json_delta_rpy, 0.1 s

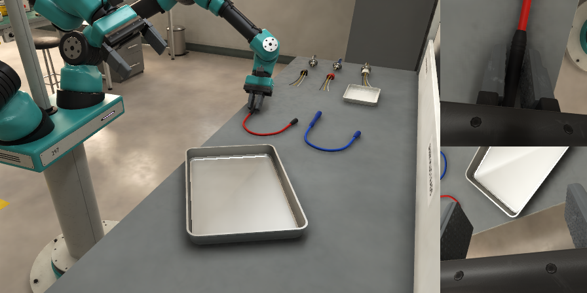R 587 -264 315, 73 -5 -69, -31 -91 -26, 94. L 715 216 21, -2 -62 -78, -100 3 0, 18. Camera 984 -888 528, -29 81 -51, 94 34 0

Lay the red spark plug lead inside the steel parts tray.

{"left": {"grip": 0.00}}
